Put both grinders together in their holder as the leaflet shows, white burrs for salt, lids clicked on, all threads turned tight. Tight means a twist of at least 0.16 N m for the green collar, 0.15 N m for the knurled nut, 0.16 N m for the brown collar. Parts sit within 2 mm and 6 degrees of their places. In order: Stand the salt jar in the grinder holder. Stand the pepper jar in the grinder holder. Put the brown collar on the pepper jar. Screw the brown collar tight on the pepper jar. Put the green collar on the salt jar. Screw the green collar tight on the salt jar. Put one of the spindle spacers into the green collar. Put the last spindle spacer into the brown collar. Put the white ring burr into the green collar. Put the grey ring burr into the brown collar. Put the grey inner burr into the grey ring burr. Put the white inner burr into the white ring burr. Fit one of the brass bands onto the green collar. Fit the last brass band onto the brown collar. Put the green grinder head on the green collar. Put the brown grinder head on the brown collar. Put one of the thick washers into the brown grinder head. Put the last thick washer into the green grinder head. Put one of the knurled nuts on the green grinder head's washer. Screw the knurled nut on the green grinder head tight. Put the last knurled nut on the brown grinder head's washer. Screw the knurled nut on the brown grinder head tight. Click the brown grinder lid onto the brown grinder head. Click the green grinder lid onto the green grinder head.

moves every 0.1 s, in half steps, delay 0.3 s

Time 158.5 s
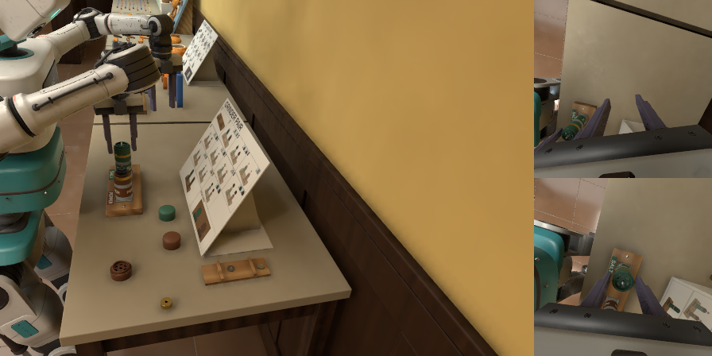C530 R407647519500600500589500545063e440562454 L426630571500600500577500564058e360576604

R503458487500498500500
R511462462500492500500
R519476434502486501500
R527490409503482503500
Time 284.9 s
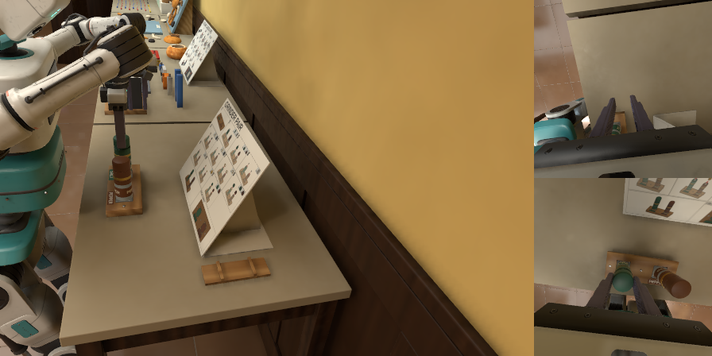C530 R407641519500600499529500404046e436554453 L407630565500600500595500532034e348582606

hold
R500506502
R500500500
hold
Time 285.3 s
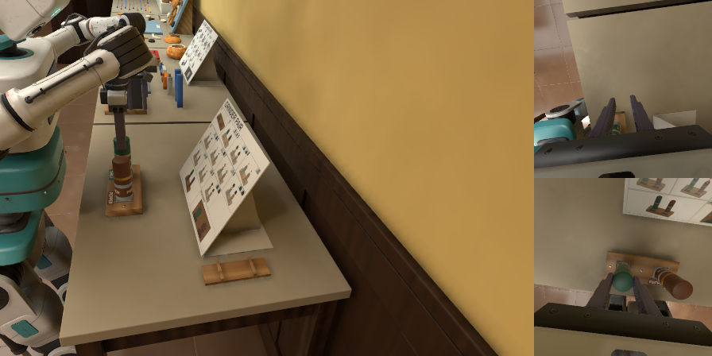C530 R407641519500600500529500404046e436554453 L407630565500600500595500532034e348582606

hold
R500498502500500500511
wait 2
R500500500
hold
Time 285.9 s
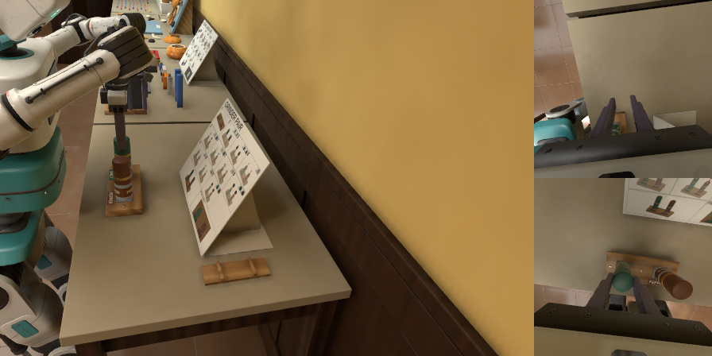C530 R407641519500600499529499404046e436554453 L407630565500600500595500532034e348582606

R500492500
R500482500
R500462498
R500444494
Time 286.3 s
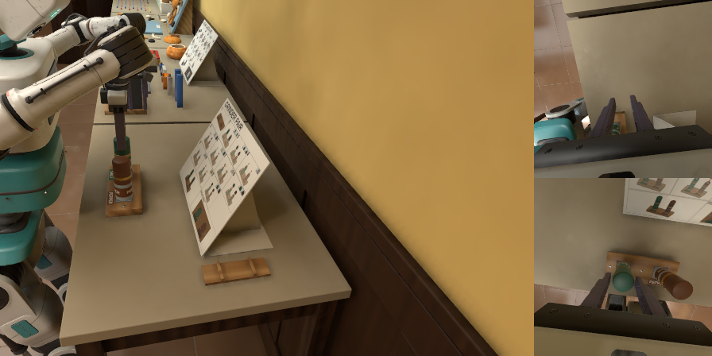C530 R407641519500600499529499404057e436554453 L407630565500600500595500532034e348582606

R504440474500494500500
R510448450500486500500
R516468422500480500500
R520486396500474500500
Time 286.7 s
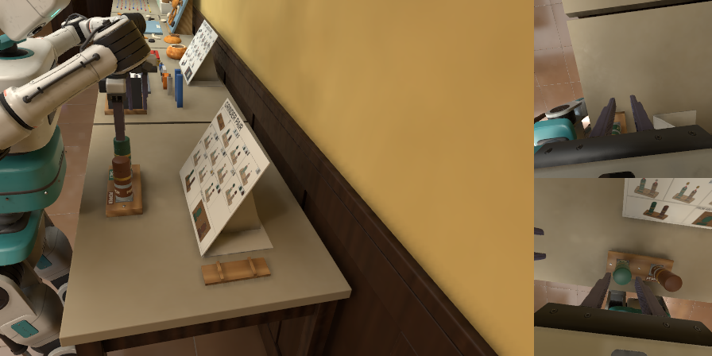C530 R407631518500600500530500405057e435551451 L407630565500600500595500532034e348582606

R522496383498470500500
R522500379498470500500
R522502379498470500500
R526504380496470501500
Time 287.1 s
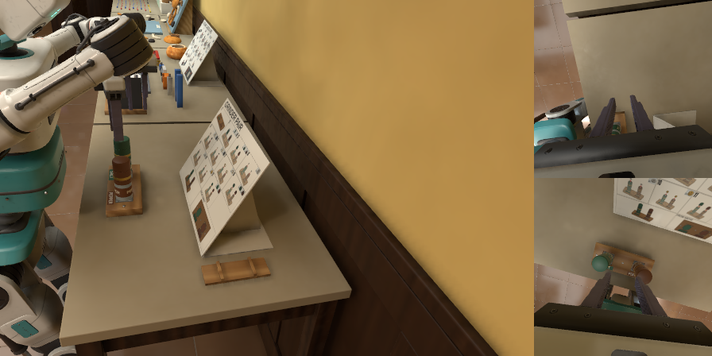C530 R411625499500600501546500411057e441547434 L407630565500600500595500532034e348582606

R536506388496470501500
R551508397498470500500
R569512405498470500500e485550382
R584514413496472501500e478550394
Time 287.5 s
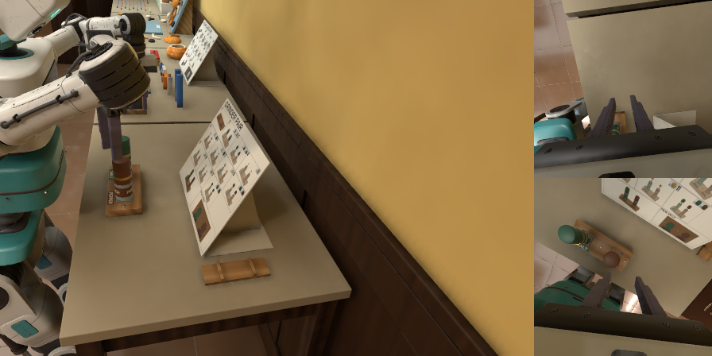C530 R417625473500600501565500424057e446551407 L407630565500600500595500532034e348582606

R587516421496472501500
R587516427498474499500
R570514441498480499500
R548510459498486499500
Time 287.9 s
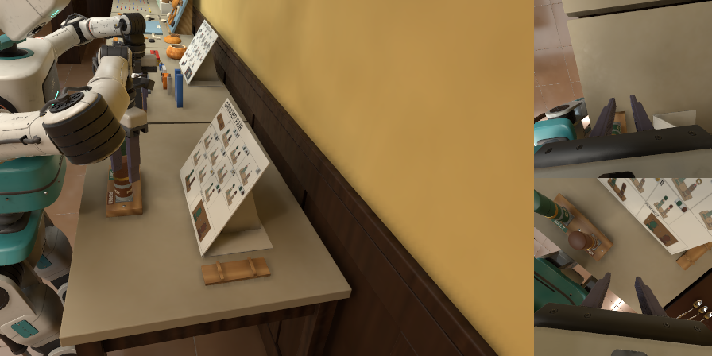C530 R433628453500600501580501440057e443563380 L407630565500600500595500532034e348582606

R526504479498492499500
R510502491
hold
hold
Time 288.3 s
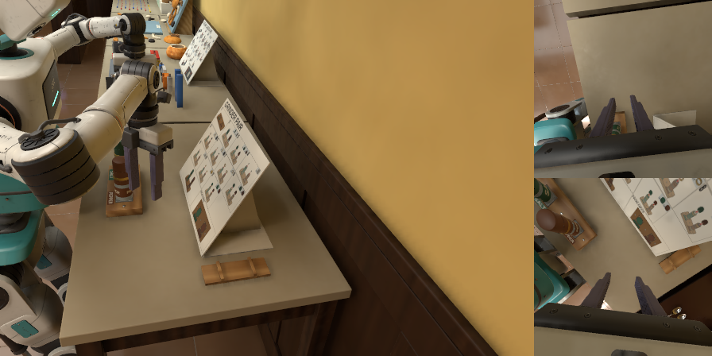C530 R446630441500600500588500452057e438571368 L407630565500600500595500532034e348582606

hold
hold
hold
hold
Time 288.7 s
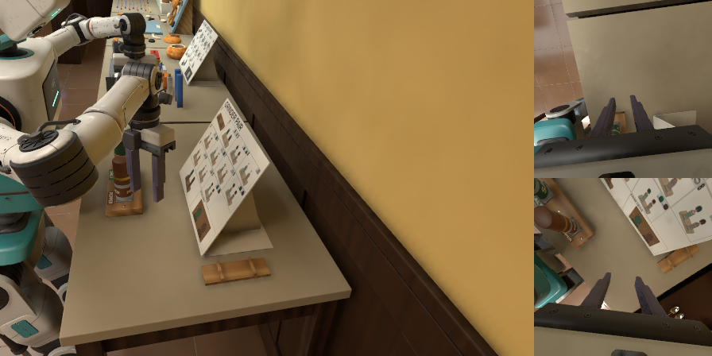C530 R446631441500600499588500452057e438572367 L407630565500600500595500532034e348582606

hold
hold
hold
hold
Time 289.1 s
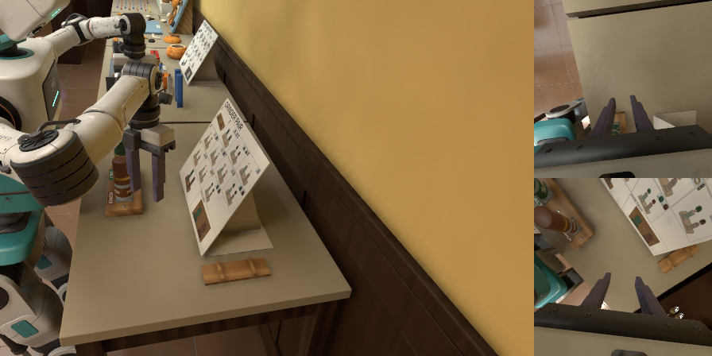C530 R446631441500600499588500452057e438572367 L407630565500600500595500532034e348582606

hold
hold
hold
hold
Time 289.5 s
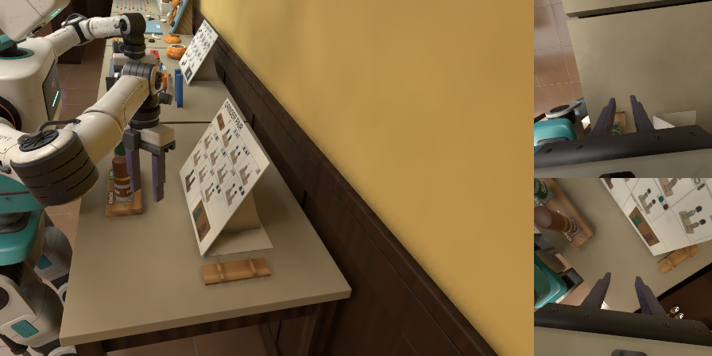C530 R446631441500600499588500452057e438572367 L407630565500600500595500532034e348582606

done
